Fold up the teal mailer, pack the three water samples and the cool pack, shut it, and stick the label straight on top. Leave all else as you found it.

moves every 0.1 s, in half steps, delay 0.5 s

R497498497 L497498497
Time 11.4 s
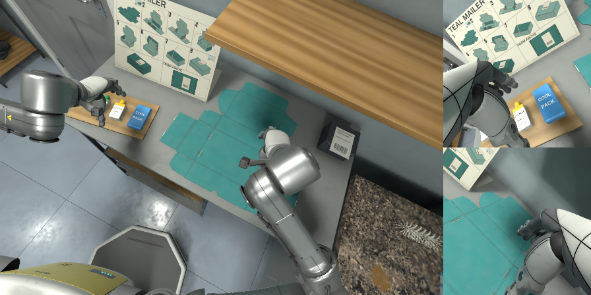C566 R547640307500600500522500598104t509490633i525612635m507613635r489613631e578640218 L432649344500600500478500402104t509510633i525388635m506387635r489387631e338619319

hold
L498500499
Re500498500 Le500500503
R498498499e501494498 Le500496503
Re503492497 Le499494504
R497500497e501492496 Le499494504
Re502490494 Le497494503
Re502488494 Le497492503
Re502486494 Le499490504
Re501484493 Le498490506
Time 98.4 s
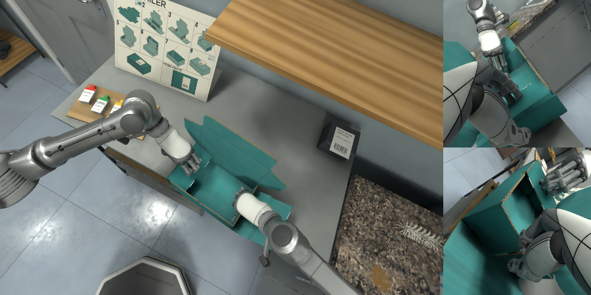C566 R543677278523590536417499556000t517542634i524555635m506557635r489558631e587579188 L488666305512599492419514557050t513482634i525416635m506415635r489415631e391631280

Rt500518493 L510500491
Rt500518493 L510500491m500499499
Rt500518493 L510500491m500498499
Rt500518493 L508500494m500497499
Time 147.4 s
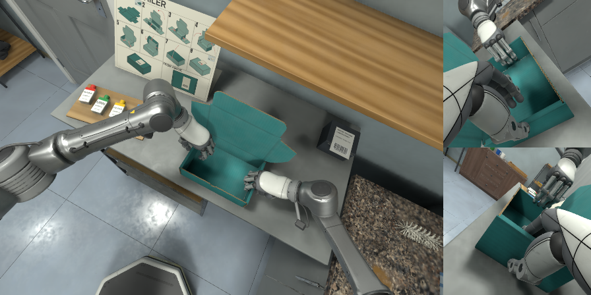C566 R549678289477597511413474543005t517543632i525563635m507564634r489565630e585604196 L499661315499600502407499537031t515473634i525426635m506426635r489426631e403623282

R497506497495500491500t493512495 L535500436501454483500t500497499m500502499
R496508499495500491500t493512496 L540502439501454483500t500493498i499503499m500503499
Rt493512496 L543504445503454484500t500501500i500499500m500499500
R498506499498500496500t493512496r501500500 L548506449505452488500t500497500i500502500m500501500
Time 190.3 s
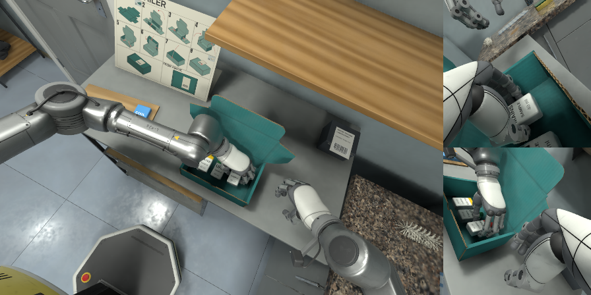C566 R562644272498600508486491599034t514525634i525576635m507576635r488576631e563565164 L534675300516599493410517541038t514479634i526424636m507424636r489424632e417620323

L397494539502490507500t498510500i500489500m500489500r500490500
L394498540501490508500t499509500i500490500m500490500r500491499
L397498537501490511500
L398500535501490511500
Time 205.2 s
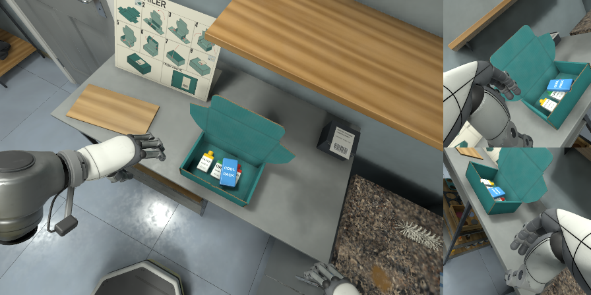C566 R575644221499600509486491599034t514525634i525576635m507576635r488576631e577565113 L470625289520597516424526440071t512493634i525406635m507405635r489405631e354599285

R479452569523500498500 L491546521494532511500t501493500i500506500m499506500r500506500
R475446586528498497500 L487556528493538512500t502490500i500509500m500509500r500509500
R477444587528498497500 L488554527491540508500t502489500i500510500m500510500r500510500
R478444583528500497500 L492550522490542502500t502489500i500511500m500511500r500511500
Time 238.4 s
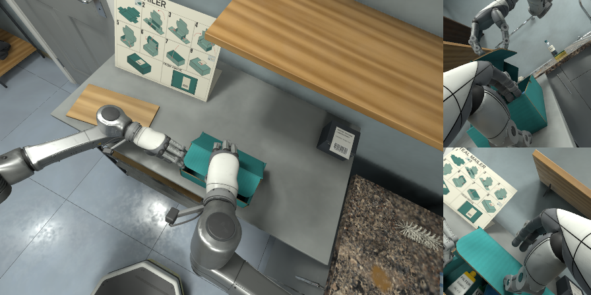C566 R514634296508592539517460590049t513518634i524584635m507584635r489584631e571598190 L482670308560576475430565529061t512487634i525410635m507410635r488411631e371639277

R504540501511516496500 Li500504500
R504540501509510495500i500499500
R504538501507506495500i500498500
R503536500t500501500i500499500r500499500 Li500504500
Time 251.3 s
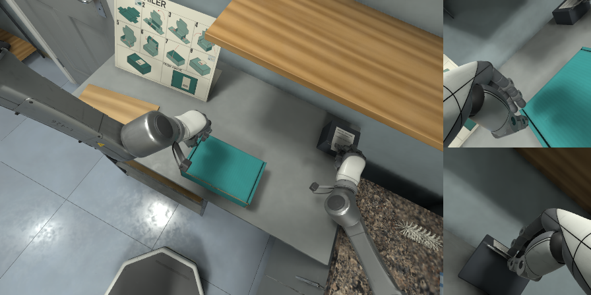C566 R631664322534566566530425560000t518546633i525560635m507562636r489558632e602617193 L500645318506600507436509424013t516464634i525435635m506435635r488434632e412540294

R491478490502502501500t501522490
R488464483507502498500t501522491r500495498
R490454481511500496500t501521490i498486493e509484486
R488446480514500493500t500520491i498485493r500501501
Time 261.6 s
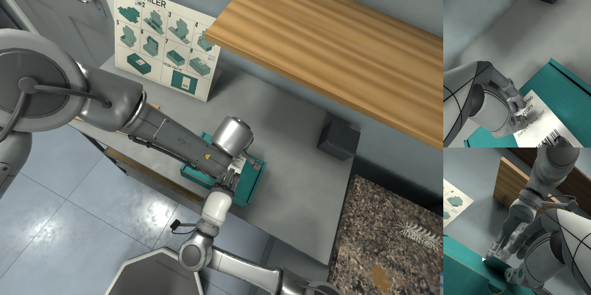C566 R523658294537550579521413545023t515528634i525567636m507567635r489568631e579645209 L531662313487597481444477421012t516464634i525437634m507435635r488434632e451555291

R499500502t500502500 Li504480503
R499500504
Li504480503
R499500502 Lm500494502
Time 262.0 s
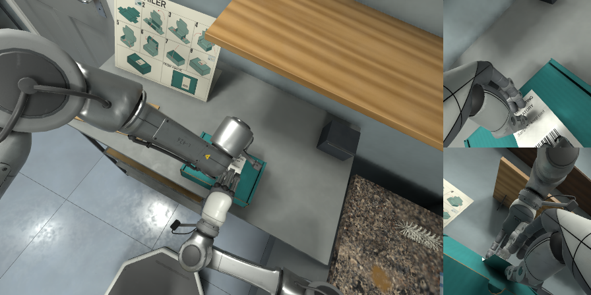C566 R523658294537550578521413545020t515531634i525567636m507567635r489568631e579645209 L531662313487597481444477421012t516464634i525436635m507435635r488434632e451555291

Li504480504
hold
L495518493
L493518489i504479503
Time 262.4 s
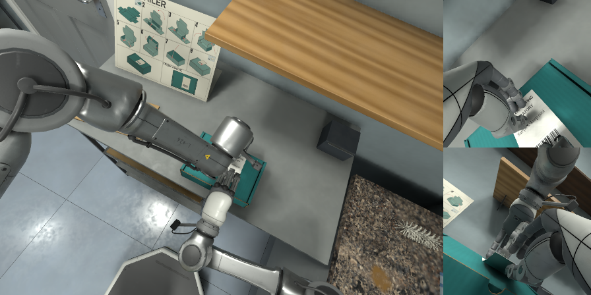C566 R523658294537550578521413545018t516533635i525567636m507567635r489568631e579645209 L531662313487597481444477421013t516464634i525436635m507434636r488434632e451555291

L492518485
Rt500500499 L491520480m500497501
L491522477i503483503m500499501
L489522475496502502500i503486502m500501500
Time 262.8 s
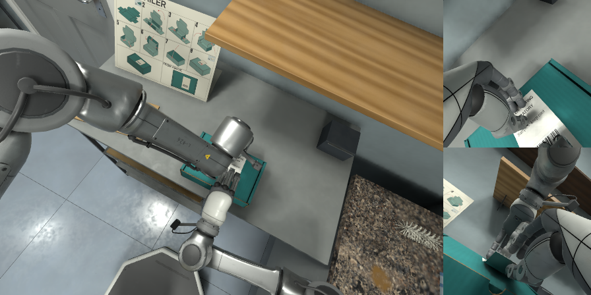C566 R523658294537550578521413545017t516534635i525567636m507567635r489568631e579645209 L531662313487597481444477421013t516464634i525435635m506434636r488434632e451555291

R498500496 L489524475i503489502m500503499
R496500492 L488526474i503492502m500504499
R495500491 L489526475i503496502m500504499
R495498488 Li502499501
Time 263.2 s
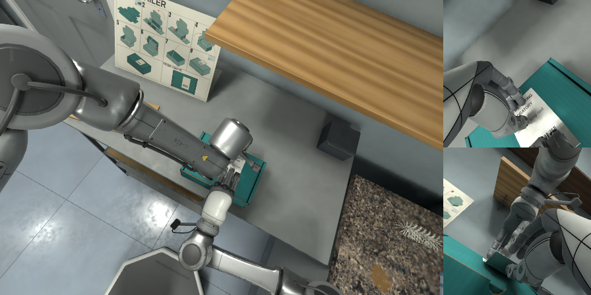C566 R523658295537550578521413545017t516534634i525567636m507567635r489568631e579645209 L531661311487598482444478420018t516464634i525430636m506430637r488434632e450554291

R494498485t500500501 Li502503500
R494498485 L494530485492504506500i502505499
R493498484 Li501508499
R491498482 Li501508498
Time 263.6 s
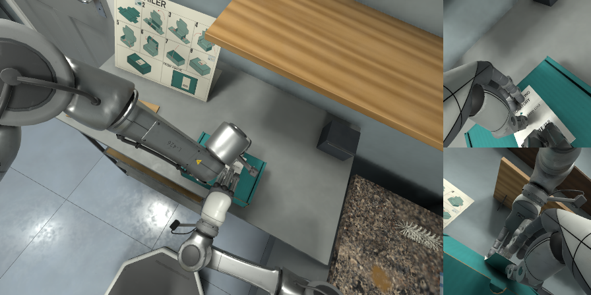C566 R523658294537550578521413545018t516533634i525567636m507567635r489568631e579645209 L529661309488598483443479420020t516464634i526424637m506432636r488434632e449553291

R493498486e496514489 Li500506499
R495498493
hold
R498500499 L492516494497500503500
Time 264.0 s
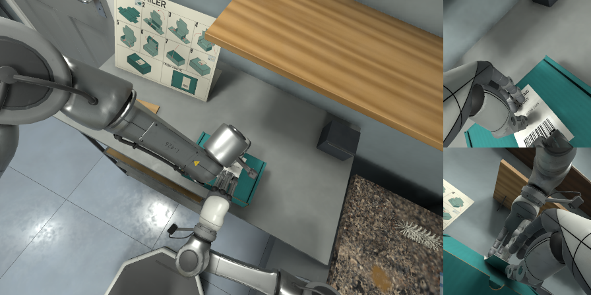C566 R522658291537550578521413545018t516534634i525567636m507567635r489568631e578647208 L529661308489598483443480420019t516464634i526423638m506435636r488434632e448552291

R498500499 Li500496501m500498500
hold
Li500494502
Lm500498501
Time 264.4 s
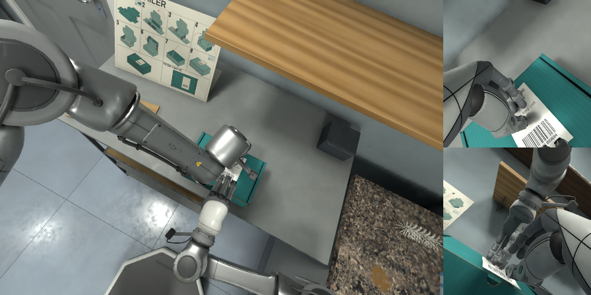C566 R521658288537550578522413545018t516534635i525567636m507567635r489568631e577649206 L529662307487598482442478421011t516464634i526437635m506436635r488434632e449553291

R496498499 Li500493502
Li500493502
Li500492502m501498501
R497500500 Li500492503m501498502
hold
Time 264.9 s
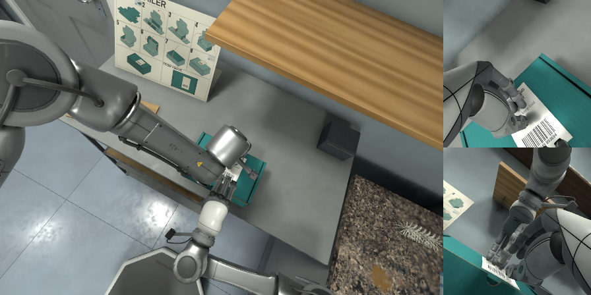C566 R520658288537550578522413545018t516534635i525567636m507567635r489568631e577649206 L529662307487597481443477421011t516464634i525438634m506435634r488434632e449553291

R501498498 Li501492503
R520488483e520506467 Li501491503
R542478465e537502443 L491516495
R554472457498498499500e555480439 L488516490i501490502m500497501e507506498
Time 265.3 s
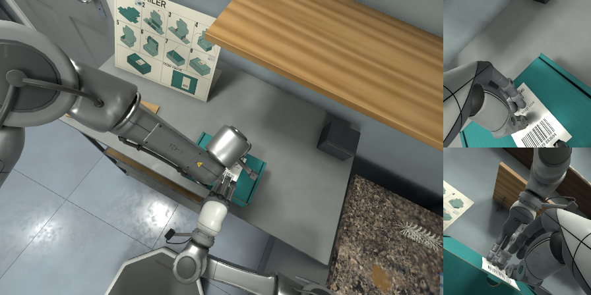C566 R520657288537550578521413545018t516534635i525567636m507567635r489568631e577649206 L530662307487597481443477421012t516464634i525437634m506435635r488434632e449553291

R559472458494494501500e567456441 L484516484i501490502
R569472461490486502500e583428426 L484518482i501491502
R578470463486478504500e593398403 L482518477
R582470464481474505500e589370392 L480520471m500501499
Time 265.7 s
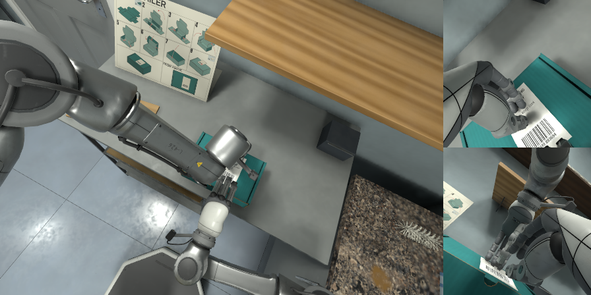C566 R522657287537550578522413545018t516534635i525567636m507567635r489568631e579650203 L530662307487597481442477422011t516464634i524437635m507436635r488434632e449553291

R579472467479474506500e575360385 L480520465i501498501m500502499
R578474469479472506500e553354380 L478522464i501499501
R573476472479474506500e534360388 L477522462i501501500
R547484481486484504500 L475522464i501501500
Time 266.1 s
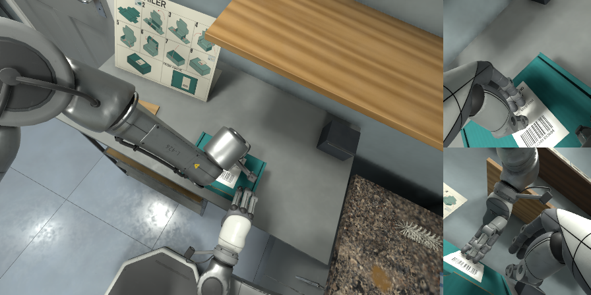C566 R535651277532554578519416550018t516534635i525567636m507567635r489568631e593641189 L529662306487598482443478421016t516464634i525431636m507433636r488434632e449552291

L477520465i501500500
L477518468i501500500
L479516472i501498501
L485516477
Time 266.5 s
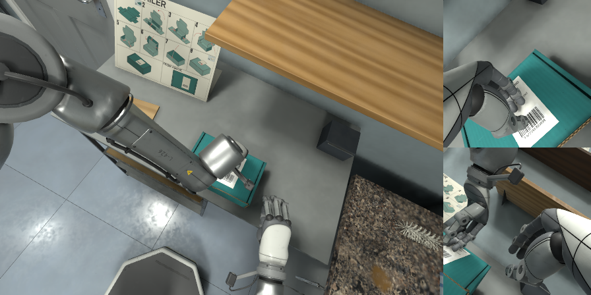C566 R552646270514566574511425565018t516534635i525567636m507567635r489568631e609611164 L526662301488598482443479421016t516464634i525430637m507435635r488434632e447550291

L488514483i501496502
L489514485m499499501
L489514488i501494502
Li501494502
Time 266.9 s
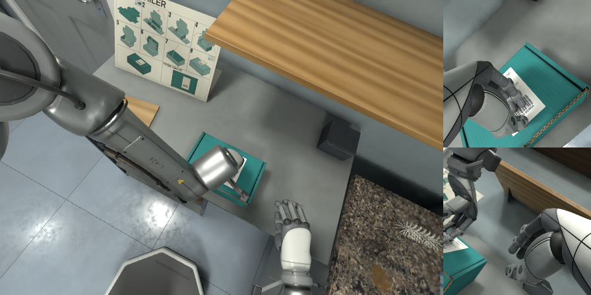C566 R558644267508571570508429570018t516534635i525567636m507567635r489568631e611600155 L523663294487598482443478421013t516464634i525435635m507435635r488434632e446550291

Li501494502
Li501494502
Li501493502
Rt500499500i500501500m500501500r500501500 L492512494t500502500i501491502m501498500r500498500
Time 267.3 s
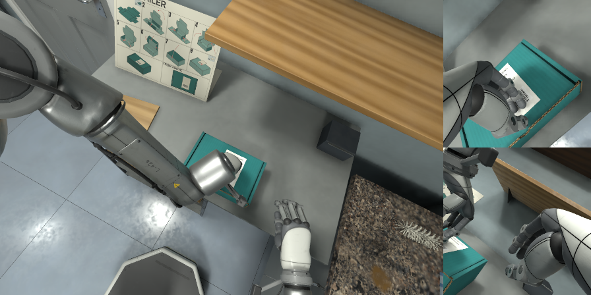C566 R558644267508571570508429570018t516534635i525567636m507567635r489568631e611600155 L522663292487597482443478421012t516464634i525437635m507435635r488434632e445550291

Rt499496500i500505500m500505500r500504500 L491488498499500502500t499505500i501487502m501493500r500495500
Rt499492500i500508500m500508500r500508500 L486462507500500500500t499508500i501482502m501489500r500492500e489468488
Rt498490500i500510500m500510500r500510500 L473448532508502494500t498510500i500484500m500489500r500490500
Rt498489500i500511500m500511500r500511500 L454448555516504487500t498511500i499493499m500490500r500489500
Rt499491500i500508500m500508500r500508500 L438456571521506484500t498510500i499497499m500492500r500490500
Rt499495499r500505500 L432462579523508482500
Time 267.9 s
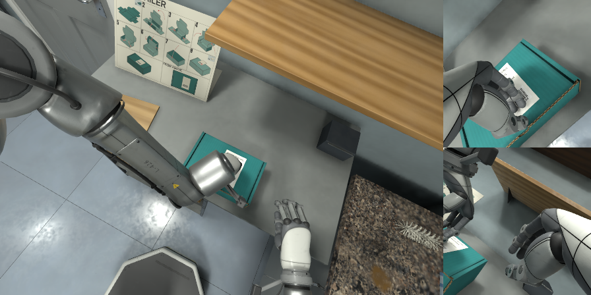C566 R558644267508571570508429570018t516534635i525568636m507568635r489568631e611601155 L522663291487597482443477421013t516464634i525436635m506435635r488434632e445550291

L432464582523508482500e389518525
L437468575521506484500e395518517
L459480546515504489500
hold
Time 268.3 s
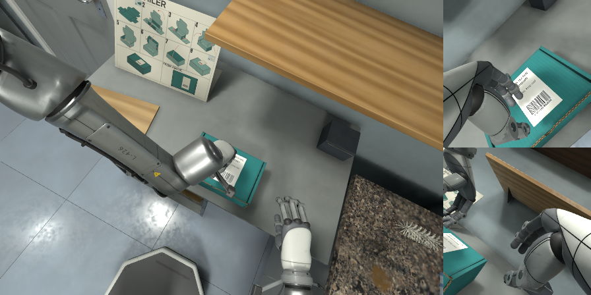C566 R558644267508571570508429570043t514521635i525581636m507581635r489581631e611600155 L515652300493599490440487421042t514477634i525417636m507420635r488421632e435544292

L497498500
hold
hold
hold
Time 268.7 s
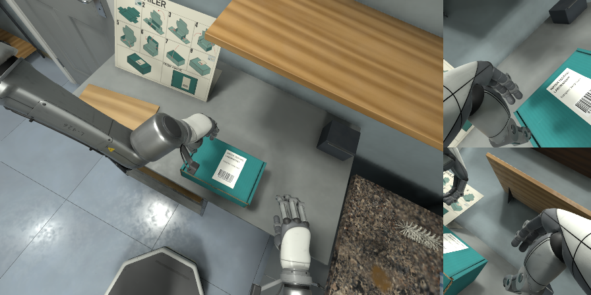C566 R558644268508571570508429570049t513518634i525583636m507583636r489584631e611600155 L503645318505600506436508424049t513482634i525416636m507417635r488416632e411546297

hold
L497498500
R497498497
hold
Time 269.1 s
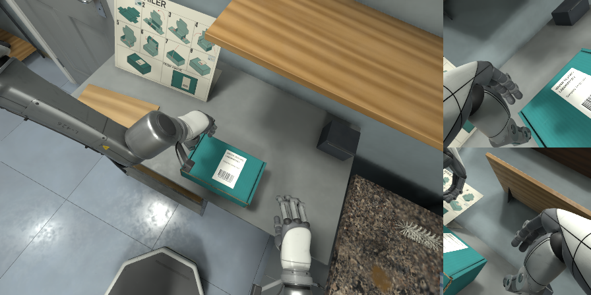C566 R558644267508571570508429570049t513518634i525583636m507583636r489584631e611600155 L502645318506600507435509424049t513482634i525416636m507417635r488416632e408548298

hold
hold
hold
hold
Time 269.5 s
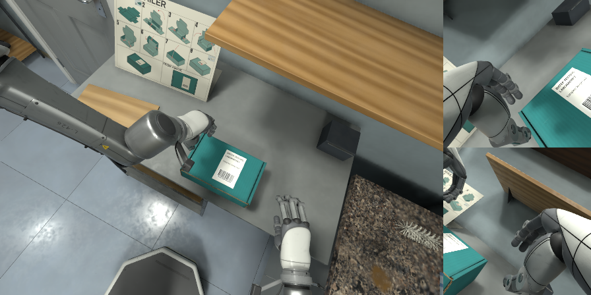C566 R558644267508571570508429570049t513518634i525583636m507583636r489584631e611600155 L502645319506600507435509424049t513482634i525416636m507417635r488416632e408548298

hold
hold
hold
hold
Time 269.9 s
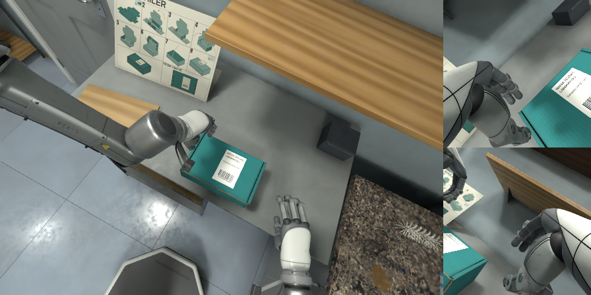C566 R558644267508571570508429570049t513518634i525583636m507583636r489584631e611600155 L502645319506600507435509424049t513482634i525416636m507417635r488416632e408548298

hold
hold
hold
hold
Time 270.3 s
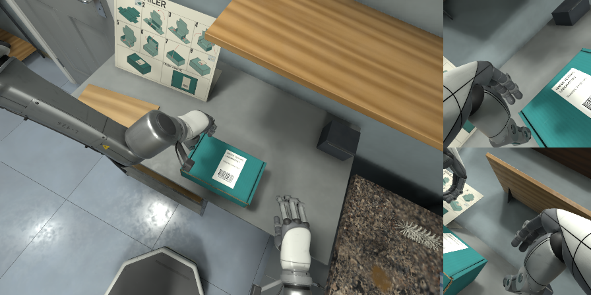C566 R558644267508571570508429570049t513518634i525583636m507583636r489584631e611600155 L502645319506600507435509424049t513482634i525416636m507417635r488416632e408548298

done
